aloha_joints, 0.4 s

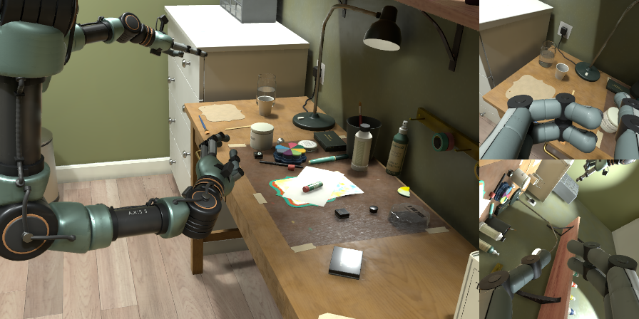R joints -15 -1 96 -73 49 28, 487 -66 229, 69 72 12, -55 41 73, 19, tips 0 -18 146, 12 17 147, -12 17 147. L joints 31 36 52 66 -31 64, 727 566 255, 90 3 -44, 14 -97 22, 37, tips 0 75 145, 12 22 97, -12 22 97. Torso joints 799. Camera -107 -1015 741, 50 75 -43, 84 -54 4
[0.534, 0.637, 0.913, 1.150, -0.541, 1.122, 0.29, 0.000, 0.075, 0.145, 0.012, 0.022, 0.097, -0.012, 0.022, 0.097, -0.259, -0.009, 1.671, -1.270, 0.850, 0.497, 0.15, 0.000, -0.018, 0.146, 0.012, 0.017, 0.147, -0.012, 0.017, 0.147, 0.799]

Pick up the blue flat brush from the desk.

[0.531, 0.641, 0.924, 1.143, -0.546, 1.136, 0.29, 0.000, 0.076, 0.146, 0.012, 0.022, 0.098, -0.012, 0.022, 0.098, -0.260, -0.011, 1.682, -1.280, 0.848, 0.509, 0.15, 0.000, -0.018, 0.145, 0.012, 0.017, 0.146, -0.012, 0.017, 0.146, 0.771]
